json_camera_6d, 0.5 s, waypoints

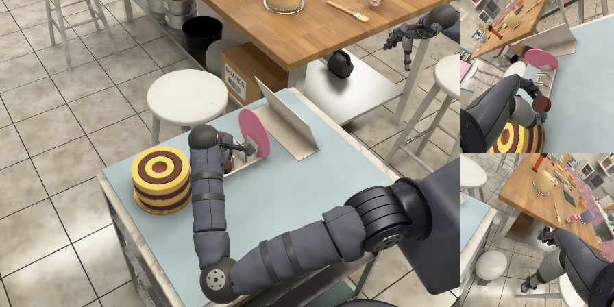R 531 -308 1456, 0 68 74, -31 -70 64, 96, tips 15 -12 123, 21 106 124, 4 106 125, -13 107 122, -28 104 102. L -18 28 1252, 1 67 74, -24 72 -65, 35, tips 15 -22 124, 23 -72 125, 6 -72 125, -10 -41 61, -21 -40 55. Base. Camera 1128, 0 -67 -74
{"right": {"position": [0.531, -0.308, 1.456], "rotation": [-0.950, 0.229, -0.212, -0.312, -0.701, 0.641], "gripper": 0.096, "thumb": [0.015, -0.012, 0.123], "index": [0.021, 0.106, 0.124], "middle": [0.004, 0.106, 0.125], "ring": [-0.013, 0.107, 0.122], "little": [-0.028, 0.104, 0.102]}, "left": {"position": [-0.018, 0.028, 1.252], "rotation": [0.970, 0.177, -0.168, -0.244, 0.719, -0.651], "gripper": 0.035, "thumb": [0.015, -0.022, 0.124], "index": [0.023, -0.072, 0.125], "middle": [0.006, -0.072, 0.125], "ring": [-0.010, -0.041, 0.061], "little": [-0.021, -0.040, 0.055]}, "base": [0.000, 0.000, 0.000]}

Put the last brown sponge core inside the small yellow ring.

{"right": {"position": [0.531, -0.308, 1.456], "rotation": [-0.950, 0.229, -0.211, -0.312, -0.701, 0.641], "gripper": 0.096, "thumb": [0.015, -0.012, 0.123], "index": [0.021, 0.106, 0.124], "middle": [0.004, 0.106, 0.125], "ring": [-0.013, 0.107, 0.122], "little": [-0.028, 0.104, 0.102]}, "left": {"position": [-0.163, 0.035, 1.271], "rotation": [0.972, 0.176, -0.157, -0.236, 0.719, -0.654], "gripper": 0.020, "thumb": [0.015, -0.025, 0.124], "index": [0.023, -0.070, 0.125], "middle": [0.006, -0.071, 0.125], "ring": [-0.010, -0.041, 0.061], "little": [-0.021, -0.040, 0.055]}, "base": [0.000, 0.000, 0.000]}
